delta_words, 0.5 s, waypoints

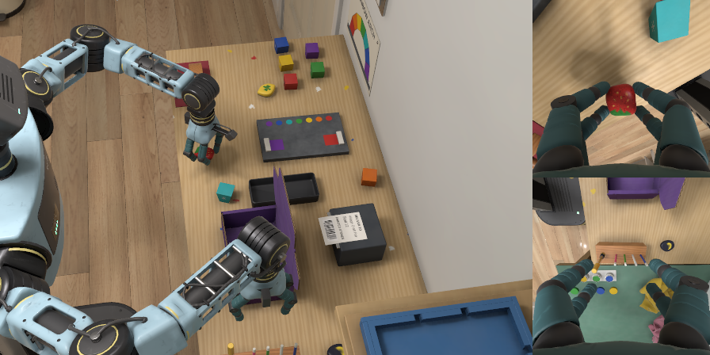R 20 1228 612, 0 100 0, 99 0 16, 70, tips 19 -43 131, 19 43 131, -19 43 131, -19 -43 131. L -120 1430 1134, 0 100 0, -47 0 -88, 27, tips 19 21 130, 19 -22 131, -19 -24 131, -19 27 131. Base. Camera 1492, 2 80 59, 100 -2 0

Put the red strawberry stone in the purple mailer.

R right 0t500500500i500500500m500500500r500499500 L right 40 up 56 near 96 cw 16 close 16t500493498i500513496m500512497r500485496 B500499500
